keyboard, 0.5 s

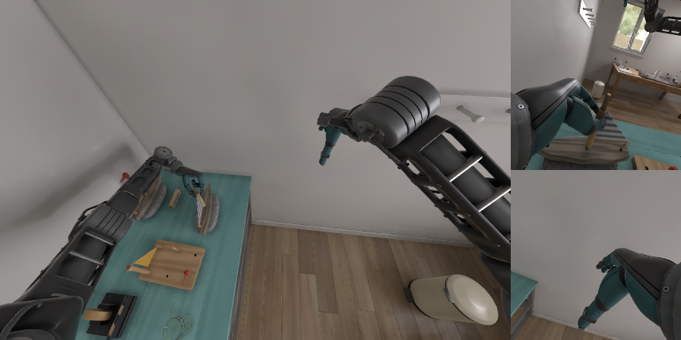R 184 325 335, -8 99 12, 22 -10 97, 96, tips 15 -12 123, 21 106 124, 4 106 125, -13 107 122. L -251 658 362, 26 63 -73, -96 11 -26, 1, tips 21 -34 124, 19 -60 125, 5 -40 64, -10 -38 59. Base. Camera 855, 0 80 60, 100 0 0

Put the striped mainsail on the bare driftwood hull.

L> f8 x1
